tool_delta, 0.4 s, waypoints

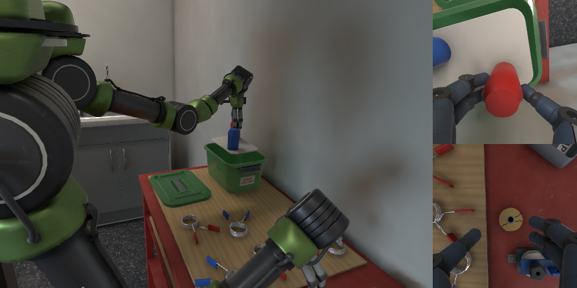R 203 477 499, 26 95 16, 45 3 -89, 62, tips 0 -40 145, 12 39 146, -12 39 146. L 97 346 1229, 1 100 0, -13 0 99, 38, tips 0 27 144, 12 -28 146, -12 -28 146. Base. Camera 598, 1 33 94, 100 -3 0

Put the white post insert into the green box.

R500500500500500500501t500500500i500500500m500500500 L497498608503502500485t500478493i500520494m500521494
